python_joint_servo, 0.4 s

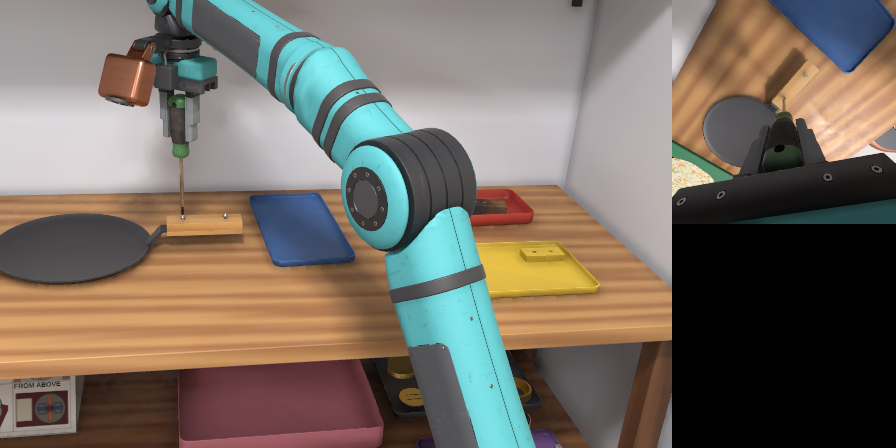R joints -40 27 54 0 99 -118, 705 546 204, -1 0 -100, -36 -93 0, 32. Camera -545 247 636, 91 3 -42, 6 -100 6
arm.servo_j([-0.702, 0.464, 0.947, 0.007, 1.729, -2.066])
arm.gripper.move(0.032)

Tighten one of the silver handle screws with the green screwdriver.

arm.servo_j([-0.702, 0.464, 0.950, 0.005, 1.729, -2.094])
arm.gripper.move(0.022)
